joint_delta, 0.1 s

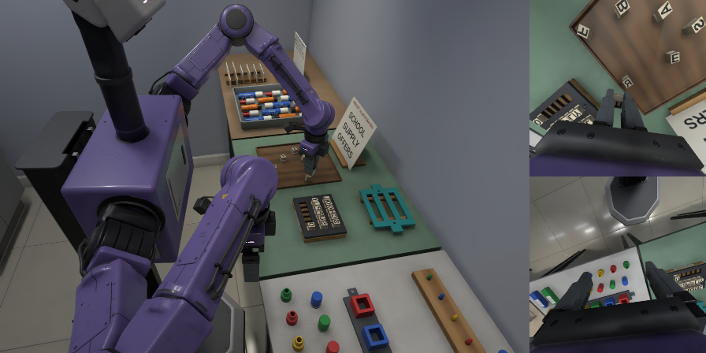R joints 146 67 63 142 86 111 -146, 298 -199 236, 0 0 -100, 0 100 0, 94. L joints 136 31 26 106 -37 -62 16, 493 229 85, 0 1 -100, 64 77 0, 17. Torso joints 753. Base. Camera 307 -588 819, 3 73 -69, 100 -3 1

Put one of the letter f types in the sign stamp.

R500500500500500500500500 L452431598500492492423494 B500500500
